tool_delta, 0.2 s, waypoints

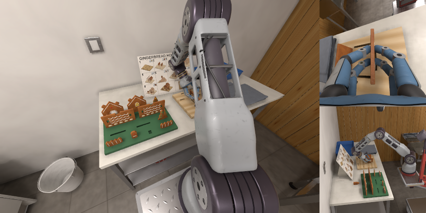R 235 446 565, 52 70 -49, -85 38 -37, 3, tips 18 -10 146, 18 10 146, -18 9 146, -18 -10 146. Base. Camera 531, 0 69 72, 100 0 0

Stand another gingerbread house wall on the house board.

R495502504500500500497t500508496i500488495m500486494r500511495 B500500500
